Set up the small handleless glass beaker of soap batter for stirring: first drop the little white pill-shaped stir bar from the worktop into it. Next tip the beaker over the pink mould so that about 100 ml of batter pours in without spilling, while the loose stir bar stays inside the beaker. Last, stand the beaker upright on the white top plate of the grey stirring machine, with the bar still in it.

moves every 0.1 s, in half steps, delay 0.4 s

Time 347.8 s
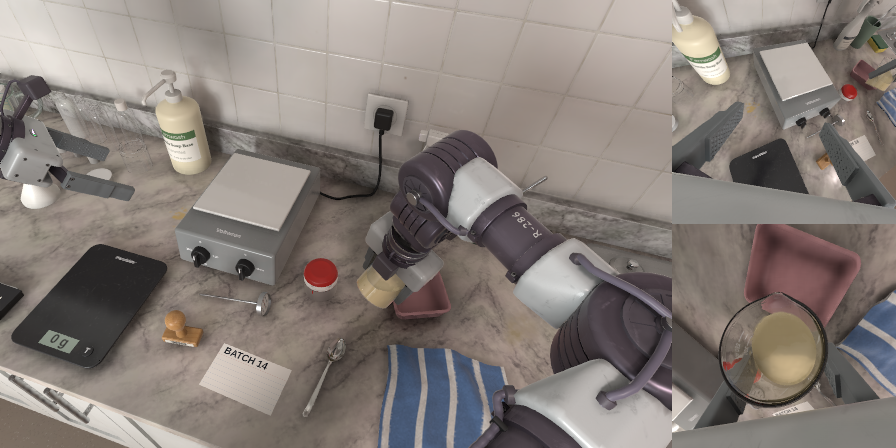C548 R528650346491598520566521428068e561574279 L420611369556571543561500421104e326578321

R496504496493500509500e496498506
R492512495488500519500e496496506
R492514495488500523500e493494507
R494510496490500521500e493494507
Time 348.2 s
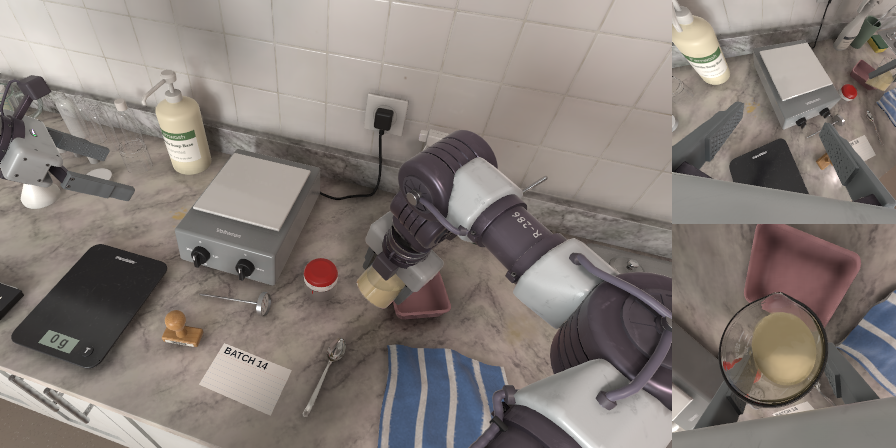C548 R528650346491598520566521428068e561574279 L420611369556571543561500421104e326578321

R495504494490502521500e491500511
R495502494490502521500
R497504494490500519500
R496504496490500519500
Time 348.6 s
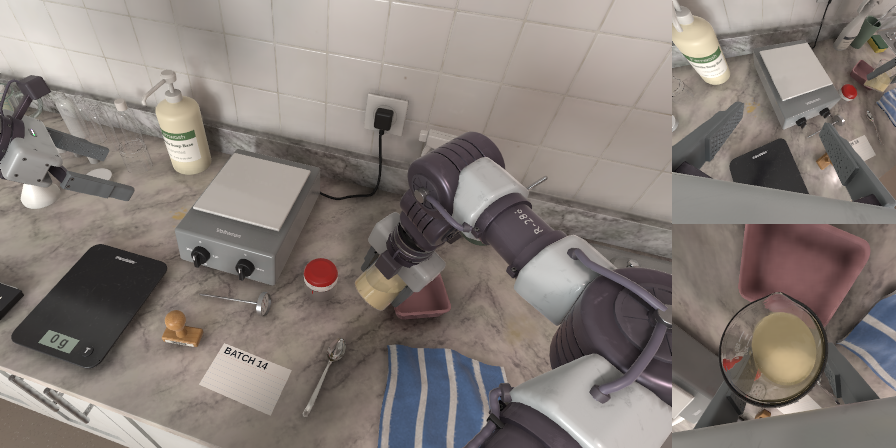C548 R526652346481597514564523426068e560573280 L420611369556571543561500421104e326578321

R496502496490500519500
R496500496491500517500e482500521
R498498496491500515500
R498496496491500515500
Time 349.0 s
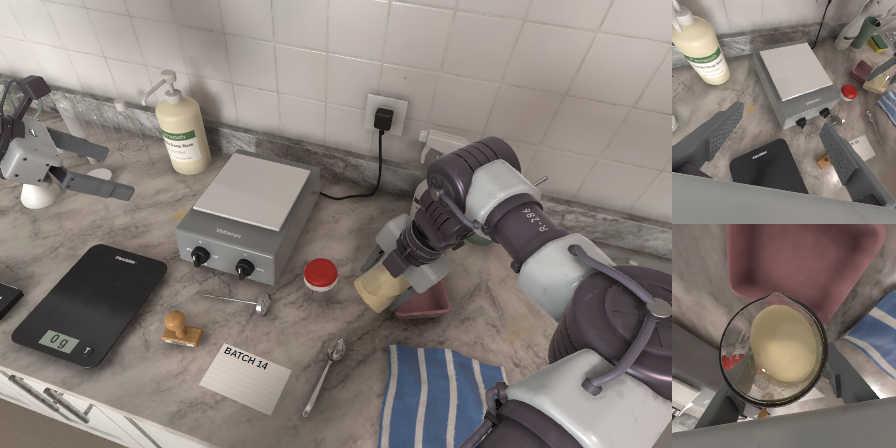C548 R526653345468594508560526424068e560574281 L420611369556571543561500421104e326578321

R498496496493500515500
R498498496493500513500
R500494496493500513500
R498492496493500513500
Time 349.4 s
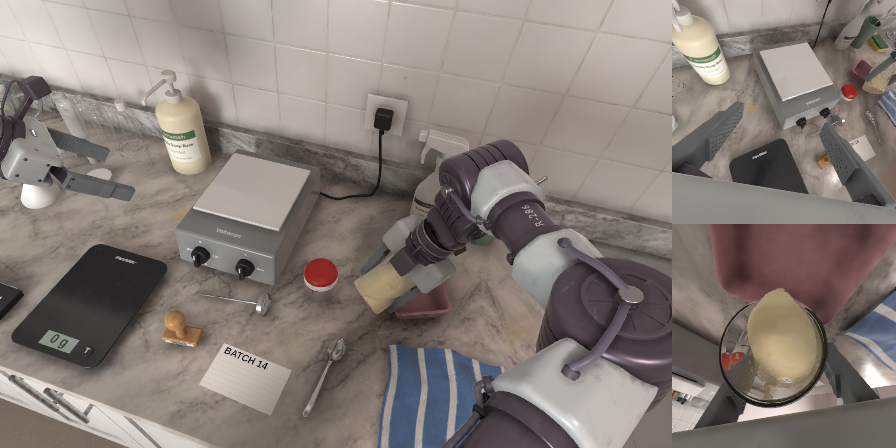C548 R525654345455590501556528422068e557575284 L420611369556571543561500421104e326578321

R498494496495500514500
R498494496495500512500e476496522
R500492496495500510500
R500490498495500510500
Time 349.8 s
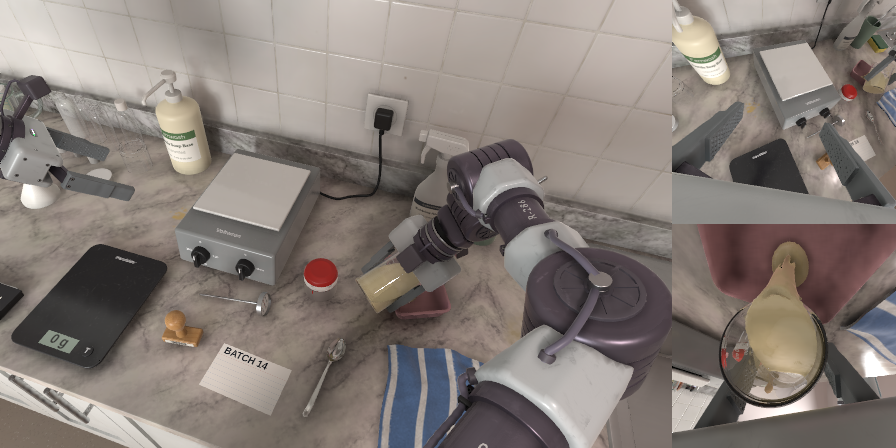C548 R525653345448585497554530421068e555576287 L420611369556571543561500421104e326578321

R498492498495500508500
R498492496495500508500
R498494496498500506500
R500494496498500506500
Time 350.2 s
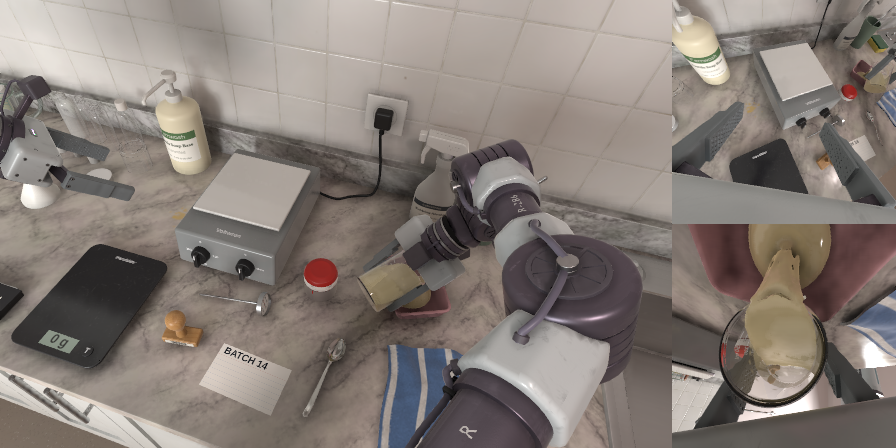C548 R525652345440580493551531420068e551575291 L420611369556571543561500421104e326578321

R498496496498500504500
R498496496
R498496496500500502500
hold
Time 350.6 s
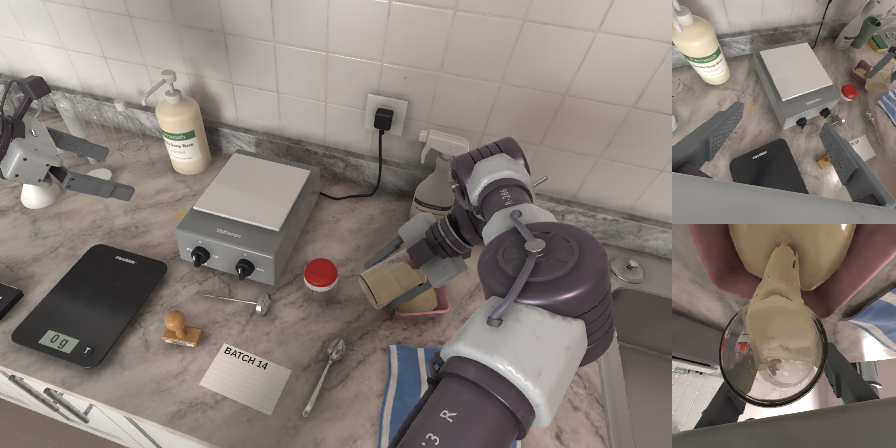C548 R525651345437577491549531419068e548575294 L420611369556571543561500421104e326578321

hold
hold
hold
hold
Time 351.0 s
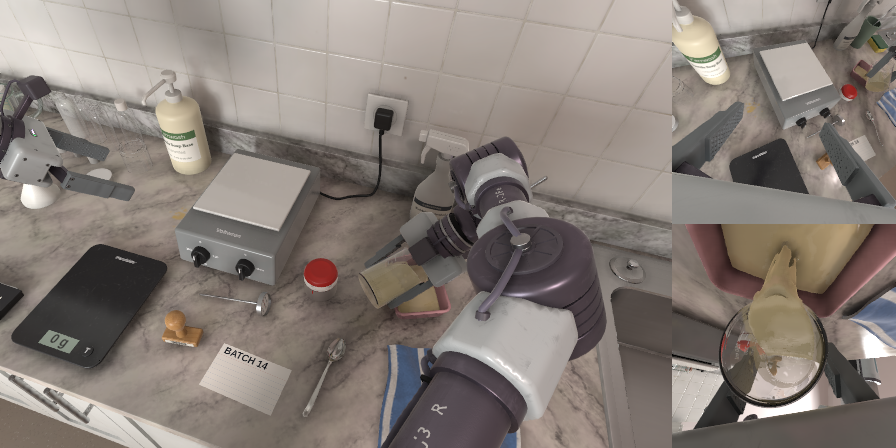C548 R525651345435576490549531419068e547575294 L420611369556571543561500421104e326578321

hold
hold
hold
hold
